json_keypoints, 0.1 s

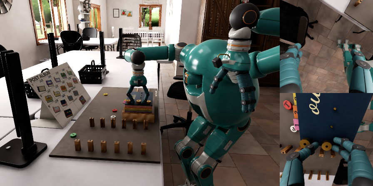R 448 -50 867, -1 2 -100, -97 25 2, 35, tips 0 -29 144, 12 26 146, -12 21 145. L 320 423 1053, 0 0 -100, 0 -100 0, 126, tips 0 75 145, 12 -74 147, -12 -74 147. Base. Camera 776 847 1275, -33 -88 -35, -94 35 1
{"right": {"points": [449.2, -51.5, 987.2, 474.5, -56.4, 866.8, 420.9, -42.9, 867.6], "thumb": [0.0, -28.6, 144.5], "index": [11.5, 26.2, 146.0], "middle": [-11.5, 21.4, 145.5]}, "left": {"points": [319.7, 423.4, 1173.0, 319.6, 350.4, 1053.0, 319.7, 496.5, 1053.0], "thumb": [0.0, 75.1, 145.4], "index": [11.5, -74.0, 146.6], "middle": [-11.5, -74.0, 146.6]}, "base": [0.0, 0.0, 0.000]}

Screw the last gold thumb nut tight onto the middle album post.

{"right": {"points": [448.1, -51.2, 986.5, 476.6, -57.1, 866.0, 416.5, -42.0, 867.0], "thumb": [0.0, -28.2, 145.6], "index": [11.5, 27.2, 147.0], "middle": [-11.5, 34.4, 146.5]}, "left": {"points": [319.4, 423.5, 1173.0, 319.3, 350.5, 1053.0, 319.5, 496.6, 1053.0]}, "base": [-0.2, -0.1, 0.000]}
